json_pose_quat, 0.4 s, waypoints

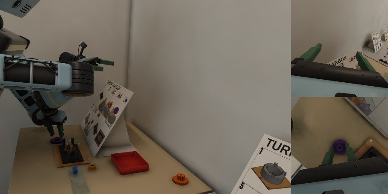R 296 187 39, 18 35 -92, 88 -47 0, 37. L 516 264 348, 84 -53 -6, -54 -82 -18, 110. Base. Camera 367 -894 428, 29 94 -19, 96 -28 7
{"right": {"position": [0.296, 0.187, 0.039], "rotation": [0.104, -0.840, -0.504, -0.172], "gripper": 0.037}, "left": {"position": [0.516, 0.264, 0.348], "rotation": [0.131, 0.678, -0.265, 0.672], "gripper": 0.110}, "base": [0.000, 0.000, 0.000]}

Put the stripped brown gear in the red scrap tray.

{"right": {"position": [0.313, 0.146, 0.098], "rotation": [0.100, -0.852, -0.483, -0.175]}}
